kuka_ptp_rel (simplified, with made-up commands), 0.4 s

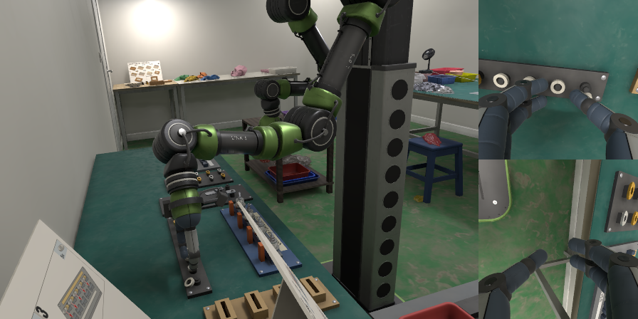R joints -9 -46 143 0 -108 1, 224 -199 46, 47 7 -88, 87 12 48, 26, tips 0 -22 145, 12 21 147, -12 21 147. L joints 10 25 76 -36 -92 -106, 612 372 39, 0 -5 -100, 3 100 -5, 26, tips 0 22 146, 12 -21 147, -12 -21 147. Torso joints 627. Base. Camera 706 1007 450, -30 -90 -31, -94 33 -6

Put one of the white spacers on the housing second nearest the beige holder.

R: GRIP(25.5)
L: PTP_REL {A1 -0.02, A2 -0.15, A3 -1.71, A4 0.02, A5 1.49, A6 1.10}
L: GRIP(26.3)
